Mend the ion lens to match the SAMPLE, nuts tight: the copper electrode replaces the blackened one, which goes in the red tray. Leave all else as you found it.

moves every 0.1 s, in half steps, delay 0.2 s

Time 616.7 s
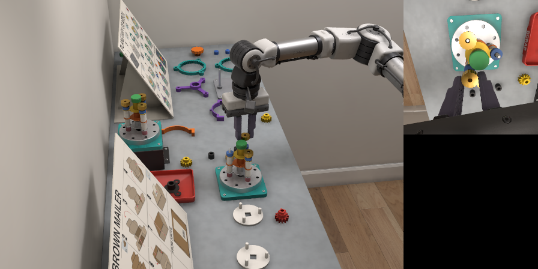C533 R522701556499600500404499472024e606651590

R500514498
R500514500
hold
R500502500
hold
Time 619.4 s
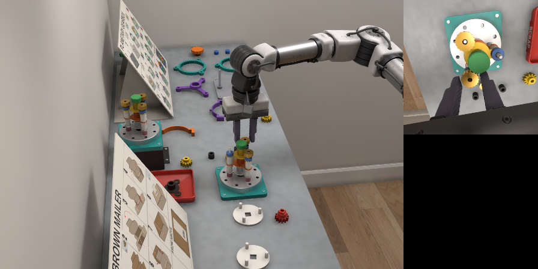C533 R521704556499600500407499462030e606653590

R504500502500590500500
R504500502500614500500
R506500500500618500500
R506500500500620500500
R504500498500620500500
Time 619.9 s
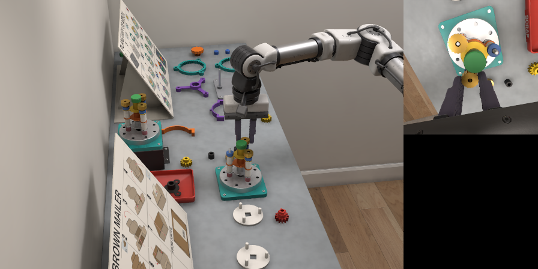C533 R522704556499600500401499517024e607650590

R504500498500620500500
R504500498500610500510
R502500498500574500505
R502500500500524500500
R500500502500460500500
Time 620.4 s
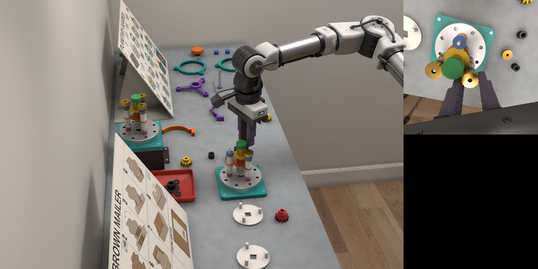C533 R523704556499600500460499592024e608644589

R498498504500410500500
R496500504500386500500
R496500502500380500500
R496500502500380500500
R496500500500380500500
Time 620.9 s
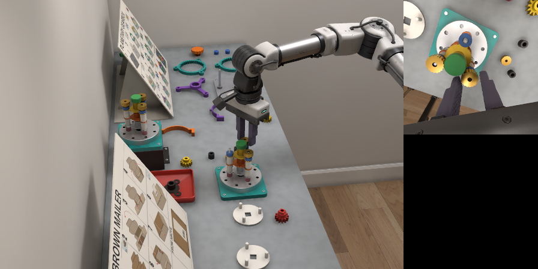C533 R523704557498600500418499558029e608649590

R496500500500380500500
R496502498502388500486
R496500498502428500500
R498500500500478500500
R502500502500542500500
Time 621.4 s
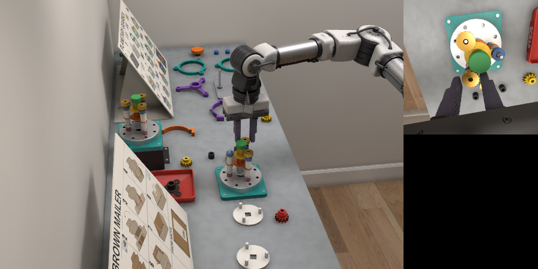C533 R522704556499600500407499462029e606653590

R504500502500590500500
R504500502500614500500
R506500500500618500500
R506500500500618500500
R504500498500620500500
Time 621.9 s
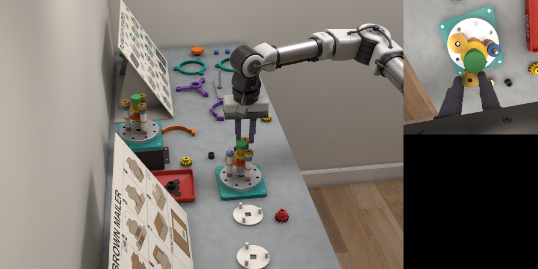C533 R522704556499600500401499517024e607650590

R504500498500620500500e504486498
R504500498500612500510
R502500498500574500505
R502500500500524500500
R500500502500460500500
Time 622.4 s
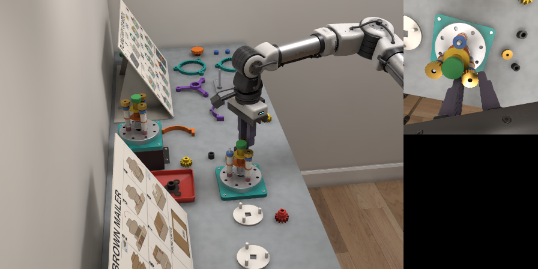C533 R523704556499600500460499592024e608645589

R498500504500410500500
R496500502500384500500
R496500502500380500500
R496500502500380500500
R496500502500380500500
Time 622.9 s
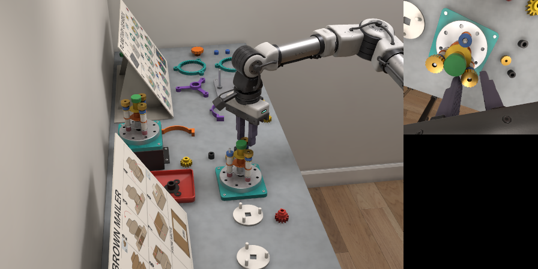C533 R523704556499600500418499557029e607650590

R496500500500380500500
R494500498500388500486
R496500498500428500500
R500500500500478500500
R502500502500542500500
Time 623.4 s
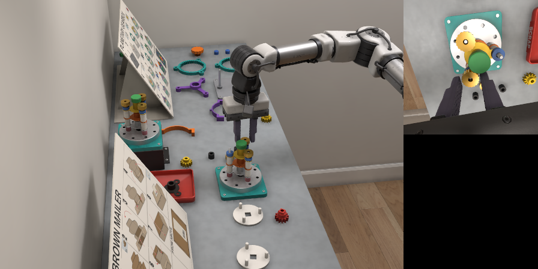C533 R521704556499600500407499462029e606654590

R504500502500590500500
R504500502500614500500
R506500500500618500500
R506500500500620500500
R504500498500620500500
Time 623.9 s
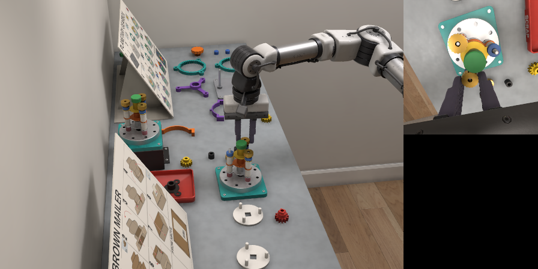C533 R522704556499600500401499516024e607651590

R504500498500620500500
R504500498500612500510
R502500498500574500505
R502500500
R502500500500506500500
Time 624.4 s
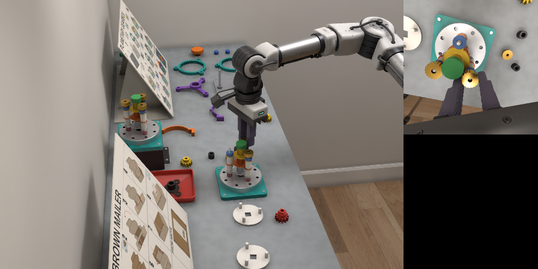C533 R523704556499600500460499592024e608645589

R500500500
hold
hold
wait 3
R500500502500454498500
R498500502500408498500
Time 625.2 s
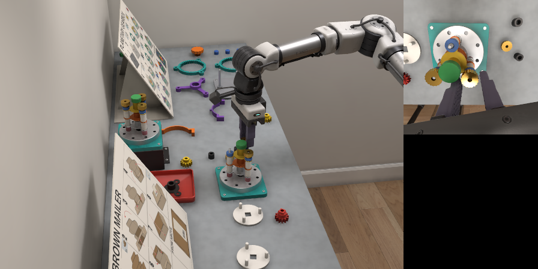C533 R523704556499600500466499594029e608645589

R496502502498382500500
R496500502500382500500
R496500502500382500500
R496500500500380500500
R496502500500380500500
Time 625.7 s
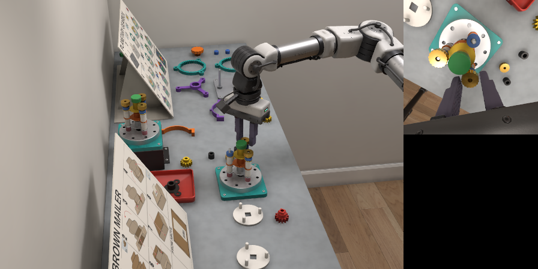C533 R522704556499600500408499540029e607650590

R496500500500388500486
R496500500500428500500
R498500500500478500500
R502500500500542500500
R504500500500588500500
